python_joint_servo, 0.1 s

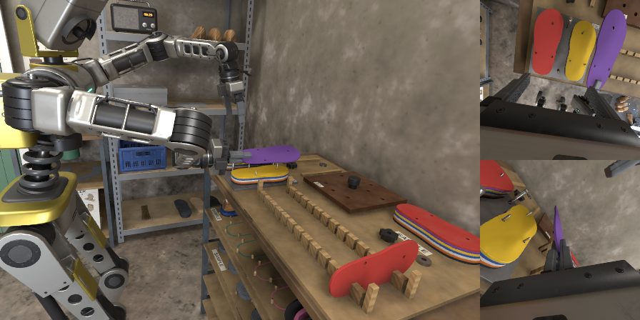R joints 84 18 -121 103 -12 -91 -134, 561 -55 132, 100 -3 -2, 1 -28 96, 3. L joints 116 15 -109 72 -72 81 -123, 550 69 241, 21 1 -98, 7 -100 0, 110. Torso joints 430. Base. Camera 249 -863 439, 31 88 -35, 95 -31 7
right.servo_j([1.469, 0.310, -2.106, 1.799, -0.218, -1.597, -2.339])
right.gripper.move(0.003)
left.servo_j([2.032, 0.261, -1.907, 1.250, -1.259, 1.413, -2.153])
left.gripper.move(0.110)
torso.move(0.430)
base.move(0.000, 0.000, 0.000)

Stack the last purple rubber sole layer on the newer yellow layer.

right.servo_j([1.450, 0.157, -2.146, 1.679, -0.160, -1.637, -2.442])
right.gripper.move(0.000)
left.servo_j([2.033, 0.261, -1.906, 1.249, -1.258, 1.414, -2.154])
torso.move(0.429)
